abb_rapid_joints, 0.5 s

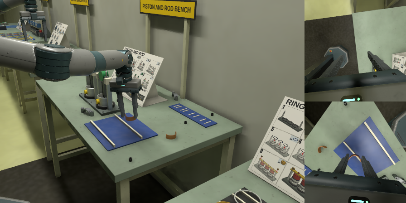R joints 79 51 -88 80 81 -77 -9, 696 -412 96, 10 -1 -99, -64 76 -7, 49. L joints 93 65 -74 117 100 -107 145, 501 379 329, 0 0 -100, 100 3 0, 100. Torso joints 800. Base. Camera 176 -1361 604, 52 77 -38, 83 -56 1
T_ROB_R: MoveAbsJ [78.6,50.6,-88.4,80.4,80.7,-76.7,-9.4], vmax, fine, tool0;
T_ROB_R: g_MoveTo 49.5;
T_ROB_L: MoveAbsJ [93.4,65.3,-73.5,116.5,100.3,-106.6,144.6], vmax, fine, tool0;
T_ROB_L: g_MoveTo 99.7;
Set_torso [800.3];
Set_base [0.0,0.0,0.0];

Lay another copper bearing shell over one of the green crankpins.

T_ROB_R: MoveAbsJ [78.9,55.8,-91.1,107.9,57.5,-66.9,-16.3], vmax, fine, tool0;
T_ROB_R: g_MoveTo 39.5;
T_ROB_L: MoveAbsJ [93.3,65.3,-73.6,116.5,100.2,-106.5,144.5], vmax, fine, tool0;
Set_torso [801.3];
Set_base [-0.2,0.1,0.0];
